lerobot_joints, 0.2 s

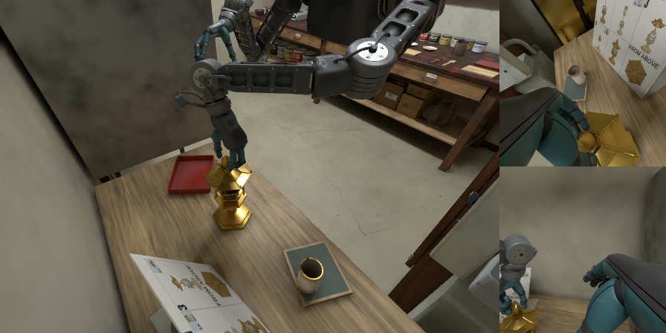R joints 14 28 -17 137 29 -73 55, 488 -95 426, 25 60 -76, 96 -8 26, 96, tips 15 -12 123, 21 106 124, 4 106 125, -13 107 122. L joints 70 20 -74 63 56 -107 143, 627 174 255, 6 -25 -97, 23 -94 26, 33, tips 15 -23 125, 24 -71 126, 6 -71 126, -10 -41 59. Torso joints 530. Camera 847 652 690, -40 -63 -66, -84 55 -2
{"right_j1.pos": 13.8, "right_j2.pos": 27.7, "right_j3.pos": -16.7, "right_j4.pos": 137.2, "right_j5.pos": 28.5, "right_j6.pos": -72.7, "right_j7.pos": 54.7, "right_grip.pos": 100, "right_thumb_x.pos": 14.9, "right_thumb_y.pos": -12.0, "right_thumb_z.pos": 123.1, "right_index_x.pos": 21.1, "right_index_y.pos": 105.6, "right_index_z.pos": 124.2, "right_middle_x.pos": 3.9, "right_middle_y.pos": 106.3, "right_middle_z.pos": 125.3, "right_ring_x.pos": -12.6, "right_ring_y.pos": 106.7, "right_ring_z.pos": 121.6, "left_j1.pos": 70.2, "left_j2.pos": 19.7, "left_j3.pos": -74.0, "left_j4.pos": 63.2, "left_j5.pos": 55.9, "left_j6.pos": -107.2, "left_j7.pos": 142.6, "left_grip.pos": 35, "left_thumb_x.pos": 15.4, "left_thumb_y.pos": -23.0, "left_thumb_z.pos": 124.7, "left_index_x.pos": 24.2, "left_index_y.pos": -71.4, "left_index_z.pos": 125.6, "left_middle_x.pos": 5.7, "left_middle_y.pos": -71.4, "left_middle_z.pos": 125.6, "left_ring_x.pos": -9.9, "left_ring_y.pos": -41.3, "left_ring_z.pos": 58.6, "t1.pos": 530.3}

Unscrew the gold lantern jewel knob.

{"right_j1.pos": 14.0, "right_j2.pos": 27.7, "right_j3.pos": -16.7, "right_j4.pos": 137.2, "right_j5.pos": 28.6, "right_j6.pos": -72.9, "right_j7.pos": 54.8, "right_grip.pos": 100, "right_thumb_x.pos": 14.9, "right_thumb_y.pos": -12.0, "right_thumb_z.pos": 123.1, "right_index_x.pos": 21.1, "right_index_y.pos": 105.6, "right_index_z.pos": 124.2, "right_middle_x.pos": 3.9, "right_middle_y.pos": 106.3, "right_middle_z.pos": 125.3, "right_ring_x.pos": -12.6, "right_ring_y.pos": 106.7, "right_ring_z.pos": 121.6, "left_j1.pos": 71.6, "left_j2.pos": 25.3, "left_j3.pos": -78.5, "left_j4.pos": 72.3, "left_j5.pos": 53.8, "left_j6.pos": -99.0, "left_j7.pos": 118.8, "left_grip.pos": 35, "left_thumb_x.pos": 15.5, "left_thumb_y.pos": -22.3, "left_thumb_z.pos": 124.8, "left_index_x.pos": 24.1, "left_index_y.pos": -70.9, "left_index_z.pos": 125.6, "left_middle_x.pos": 5.7, "left_middle_y.pos": -71.8, "left_middle_z.pos": 125.6, "left_ring_x.pos": -9.9, "left_ring_y.pos": -41.0, "left_ring_z.pos": 63.8, "t1.pos": 529.1}
